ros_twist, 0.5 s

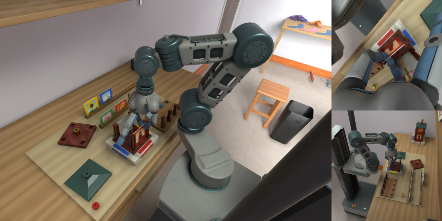R 344 42 141, 0 6 -100, 100 7 0, 0, tips 0 -8 157, 126 0 136, 0 9 157, -124 0 137. Base. Camera 31 381 655, 40 -61 -68, -80 -60 8

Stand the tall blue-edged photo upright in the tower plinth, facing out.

twist: {linear: {x: 0.000, y: 0.000, z: 0.000}, angular: {x: 0.00, y: 0.00, z: 0.00}}
gripper: {position: 0.013}
thumb: {thumb_x: 0.000, thumb_y: -0.013, thumb_z: 0.003}
index: {index_x: 0.000, index_y: 0.000, index_z: 0.000}
middle: {middle_x: 0.000, middle_y: 0.017, middle_z: 0.005}
ring: {ring_x: 0.000, ring_y: 0.000, ring_z: 0.000}
cmd_vel: {linear: {x: 0.000, y: 0.000}, angular: {z: 0.000}}
